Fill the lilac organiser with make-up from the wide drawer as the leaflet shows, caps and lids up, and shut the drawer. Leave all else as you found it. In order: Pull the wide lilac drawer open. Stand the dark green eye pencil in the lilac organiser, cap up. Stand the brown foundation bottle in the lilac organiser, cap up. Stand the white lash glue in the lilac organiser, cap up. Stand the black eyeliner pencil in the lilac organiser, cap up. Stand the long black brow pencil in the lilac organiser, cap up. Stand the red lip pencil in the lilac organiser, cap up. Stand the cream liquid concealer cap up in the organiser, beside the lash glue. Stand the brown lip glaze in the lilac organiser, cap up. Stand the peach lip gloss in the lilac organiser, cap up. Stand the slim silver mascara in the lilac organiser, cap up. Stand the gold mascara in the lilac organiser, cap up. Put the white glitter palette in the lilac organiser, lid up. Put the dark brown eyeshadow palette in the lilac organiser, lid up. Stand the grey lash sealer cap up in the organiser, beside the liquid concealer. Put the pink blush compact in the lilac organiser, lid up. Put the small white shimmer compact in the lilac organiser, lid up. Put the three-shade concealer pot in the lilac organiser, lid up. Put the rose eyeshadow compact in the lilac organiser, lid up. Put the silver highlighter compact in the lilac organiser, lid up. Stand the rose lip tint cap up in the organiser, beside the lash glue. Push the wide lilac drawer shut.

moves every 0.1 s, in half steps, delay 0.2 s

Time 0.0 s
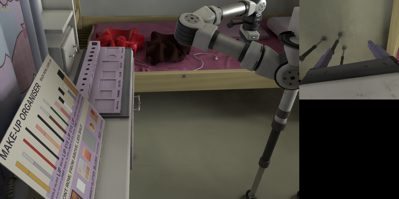C536 R607656556500600500496500600110e535602503

hold
R500496500
R500488500e500488500
R500478500e500476500
R500468500e500466500
R500460500e500460500
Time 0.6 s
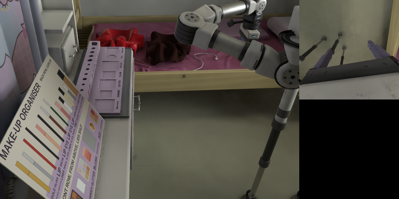C536 R607653556500600500496500600110e535600503

R500450500e500454500
R500448500e500452500
R500450500e500454500
R500456500e500456500
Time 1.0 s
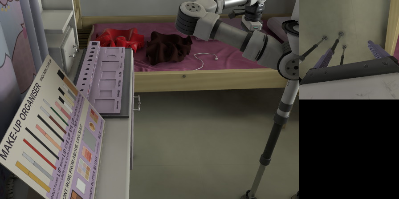C536 R607643556500600500496500600110e535590503

R500458500e500456500
R500454500e500454500
R500454500e500454500
R500456500e500456500
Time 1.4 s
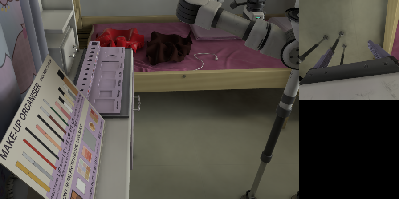C536 R607631556500600500496500600110e535580503

R500458500e500458500
R500458500e500458500
R500460500e500458500
R500458500e500458500
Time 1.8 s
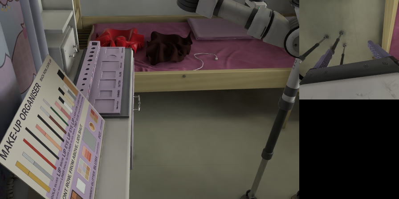C536 R607623556500600500496500600110e535571503

R500458500e500458500
R500460500e500458500
R500460500e500458500
R500460500e500460500
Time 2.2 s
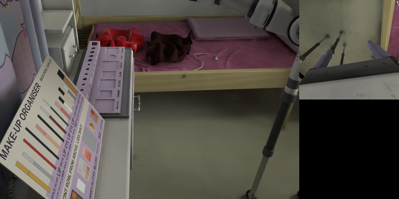C536 R607613556500600500496500600110e535561503

R500464500e500464500
R500474500e500470502
R500488500e500482502
hold
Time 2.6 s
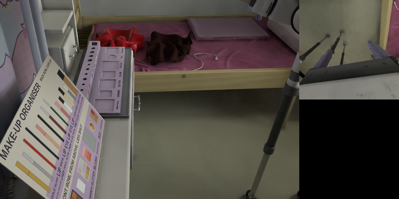C536 R607606556500600500496500600110e535554503

hold
hold
hold
R500498500
B500498501
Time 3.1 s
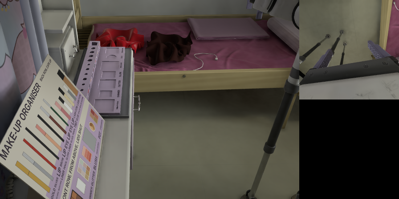C536 R607606556500600500496500600110e535553503

B500494503
B500487506
B500479509
B500473512
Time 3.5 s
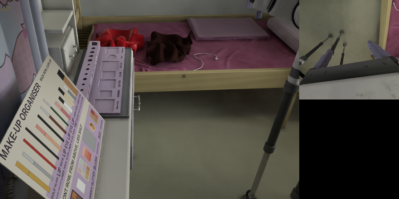C536 R606606558500600500495500600110e534553504

B500468515
B500464517
B499462518
B499461518
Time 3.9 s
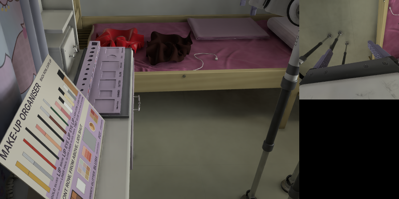C536 R602606569500600500490500600110e532553511

B500460518
B500461517
B500465516
B500469514
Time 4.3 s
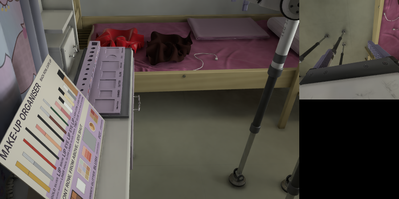C536 R595606583500600500484500599110e529553521

B500474512
B500480510
B500487507
B500493503
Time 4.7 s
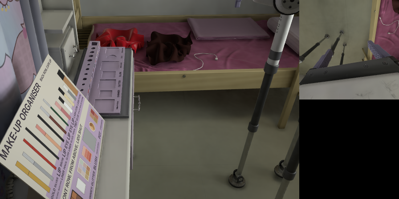C536 R591606591500600500481500598110e527553527

hold
hold
hold
E488507
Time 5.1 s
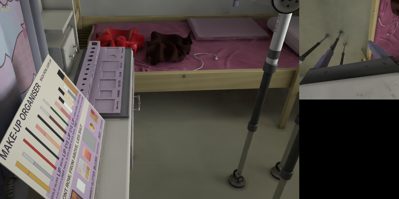C536 R590606592500600500481500598110e526553528

E463523
E436539
E423547
E433542
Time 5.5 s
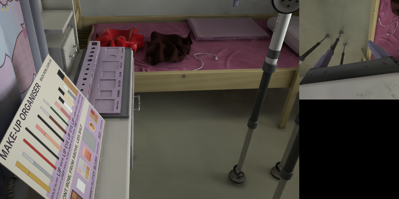C536 R590606592500600500481500598110e526553528

E458526
hold
hold
hold
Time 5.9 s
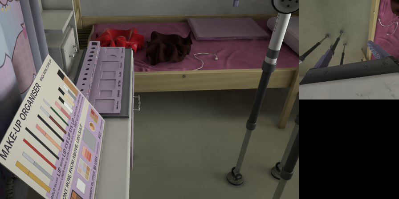C536 R590606592500600500481500598110e526553528

hold
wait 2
R480514488502492502460
R456530474506482504460
R430544458508474504460
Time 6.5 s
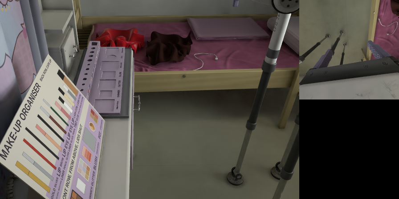C536 R587608590498600501477499597110e526553526

R412556448510466506500
R402564440512462508460
R400566438512460508460
R398566436512460508460e514540368
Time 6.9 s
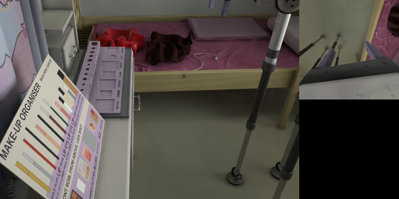C536 R570619580494600507456491589077e523559502

R398566432512460508460e526544372
R402568428510460510500
R406568426510460512500
R408568422508458512500
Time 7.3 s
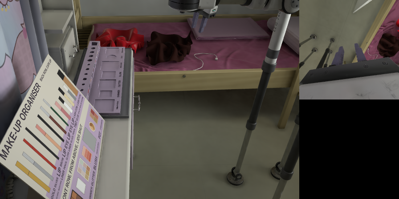C536 R549634566485598513432480571023e528567474

R410568418508458512500
R414568414508458514500
R418570410506458514500
R422570408504458514500
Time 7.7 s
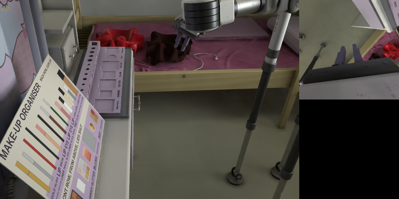C536 R527650546471595512414468541023e539575453

R422570406504458516500
R424570404504458516500
R426570406504458514500
R434570424504466512500
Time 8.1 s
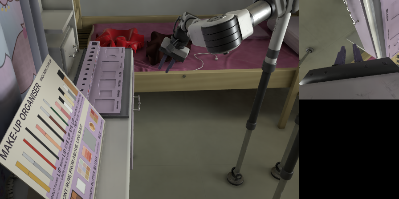C536 R510666526458591504410458511023e551584441

R444570446502478510500
R456564472500488504500
R470552492500496502500
R484528500
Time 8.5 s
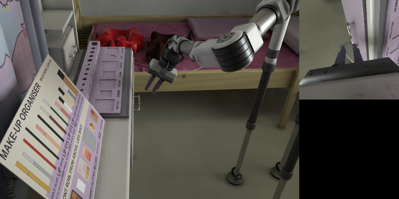C536 R499679516453588499412453497023e556593438

hold
R500500500
hold
R498502500
R486514498
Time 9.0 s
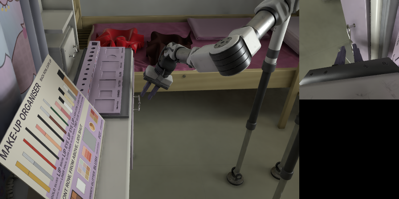C536 R497682516453588499412453497023e555595439

R476528494
R476534494500500498500
R480532498
R482530500
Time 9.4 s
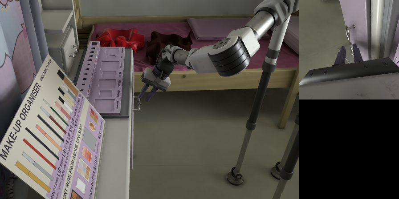C536 R494686515453588499412453497023e554597441

R486528498
R492516500
hold
R500500500
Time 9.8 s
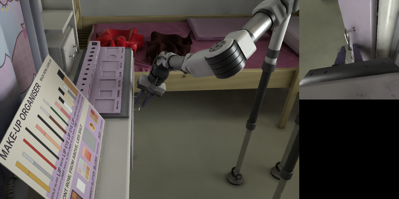C536 R490693515454589499411454497023e553600443

hold
R500500500500500500495
hold
R500500500500500500495
hold
R500500500500500500495
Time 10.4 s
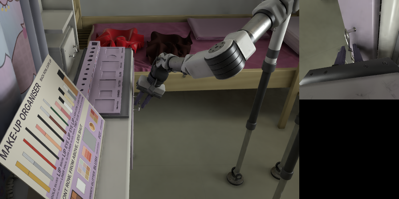C536 R490693515454589499411454497023e553600443

hold
R500500500500500500495
hold
hold
R502502500498500500496
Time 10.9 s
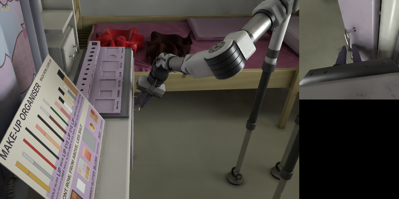C536 R490693515453588499412453497013e553600443

hold
R500502500500500500496
hold
hold
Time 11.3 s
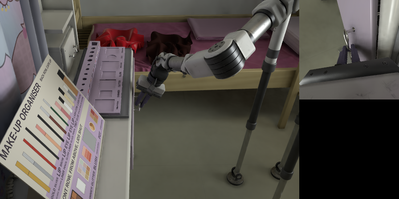C536 R490693515454589498411454497013e553600444

R518502500498500500504
R540502502496500498500
R566502502494500496500
R582502502492500494500
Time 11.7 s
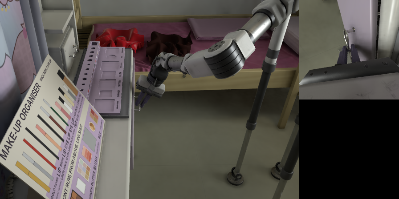C536 R494693515456590497410456498012e554600443

R594502504490500490500
R600502504488500488504
R606502504488498486500
R610502504488498482504
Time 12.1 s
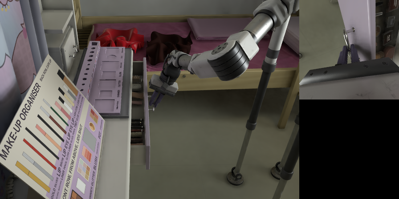C536 R510693515462592492408461500011e556600441

R610502506490498478500e504516504
R610502506492496476500e506520504
R612502506492496474500e504522506
R614502506492496472500
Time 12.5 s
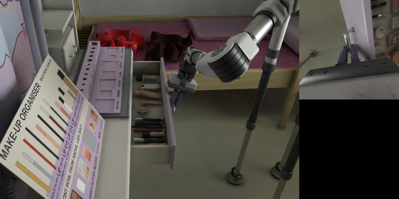C536 R532693515473595484404473501011e556604442

R612502506494494472504
R606502506494494472500
R590502506494496476500e508530510
R574502506496496480500e510528508
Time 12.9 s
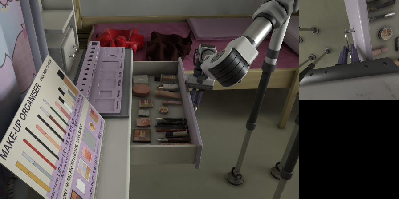C536 R555693516491597477400490499011e557608444

R554502506498496488500e510520502
R542502504500498492500
R536502504502498492500
R534502504
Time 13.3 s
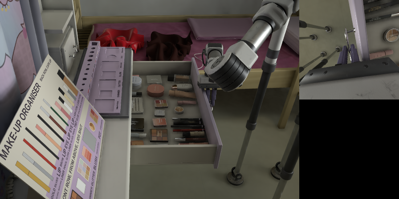C536 R570693516503596474400502496012e558612445

R522502504
R510502504
hold
hold
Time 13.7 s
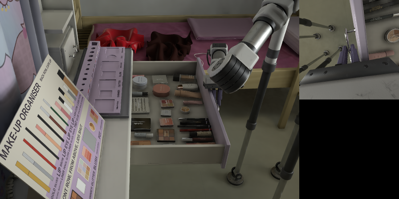C536 R574693516505596474400504496011e559613445

R504502504500500498510
R504502504500500498507
R504502504502500498500
hold
hold
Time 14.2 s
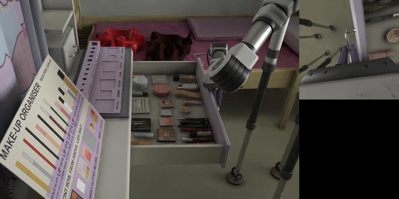C536 R574693517505596474400505496020e559613446

R500500500
hold
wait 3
R500488508
R500468522
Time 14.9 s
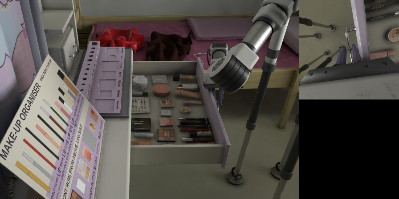C536 R574693517506597474400505496018e559613445

R500454546506500500500e490518522
R500448570514500498500e492528530
R500442584518498492500e470512540
R502434594520498482500e458502548
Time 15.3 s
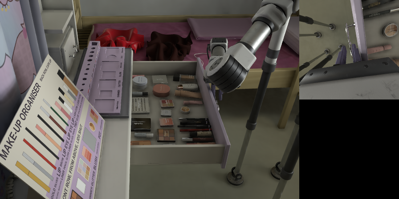C536 R574686524506597478400505496018e557617450

R490438568518512478500e468490526
R468452516518536482500e488464486
R446468464516556490500e502434446
R430478432516570498500e516410426
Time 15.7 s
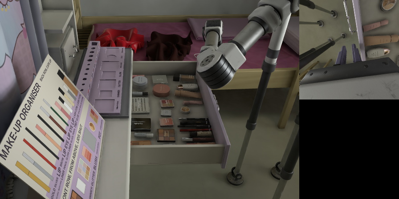C536 R573672539517598490402518504018e551613454

R424482418516576500500e532404418
R422484414514580502500e540404424
R422486414514580502500e546410434
R424484414516580502500e554418444
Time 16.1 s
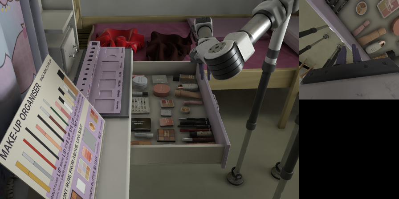C536 R558667525515599493418516555018e556594438

R424484414516578502500e556426452
R426484416514578502500e552438462
R436486428512568502500
R450490444510554502500
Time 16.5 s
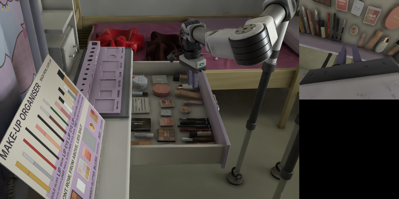C536 R541664506510599497463506593018e568577427

R468494464506534502500
R488498484502516502500
R498500498500504500500
hold
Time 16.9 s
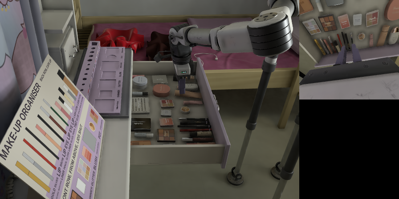C536 R532662496509600500496500600018e573572424

hold
R512512504500500490494
R526526506500500478500
R536540508500502466500
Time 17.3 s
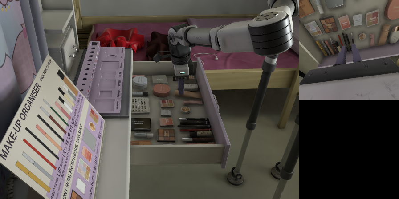C536 R533663496512599500497500600018e572573425

R546548512500502456500
R554552514500502450500
R554556514502502452500
R542564510502502464500
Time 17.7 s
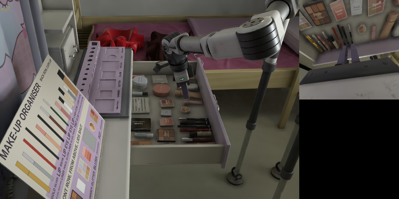C536 R541671498537593500498500600012e563581430

R530568506500502480500e486556522
R518560502498500492500e496544514
R510548500e500534510
R504528500500500500500
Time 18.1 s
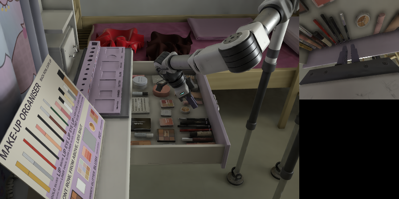C536 R549685500557582501499500600012e560593435

hold
hold
hold
R498520498
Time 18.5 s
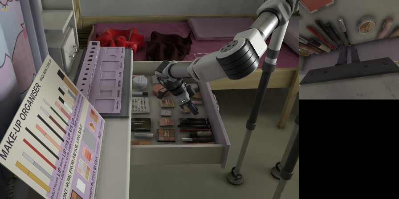C536 R550690500558582500499500600012e560596436

R498538498500502502500
R498542500
R498534500
R500520498
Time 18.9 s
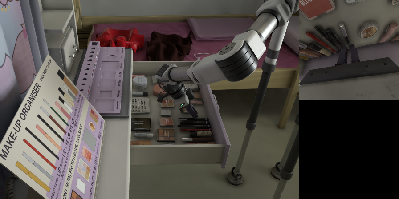C536 R550696500557582500500500600012e559599438

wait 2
R500502500500500500497
R500502500500500500497
R500502500500500500497
R500502500500500500497
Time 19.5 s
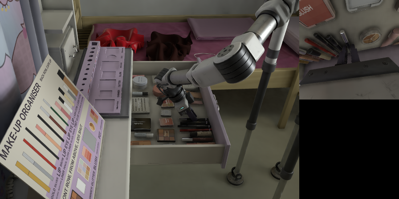C536 R549698500557582500500500600012e559600438

R500502498498500500497
hold
R500502498500500500500
hold
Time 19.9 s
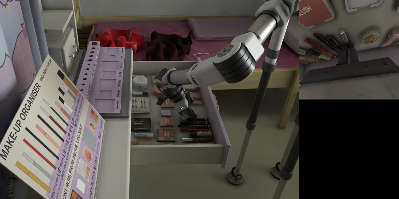C536 R549698500557582500500500600008e559600439

hold
hold
R496476498
R490448500498500502500
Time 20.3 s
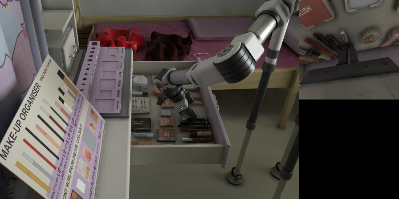C536 R549698500557582500500500600008e559600439

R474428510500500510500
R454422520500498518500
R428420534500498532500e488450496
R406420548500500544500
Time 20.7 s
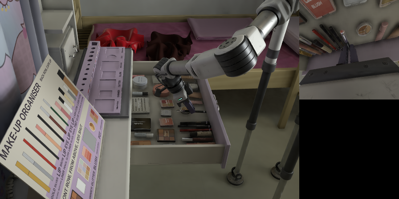C536 R544684502551586500500500600008e558591436

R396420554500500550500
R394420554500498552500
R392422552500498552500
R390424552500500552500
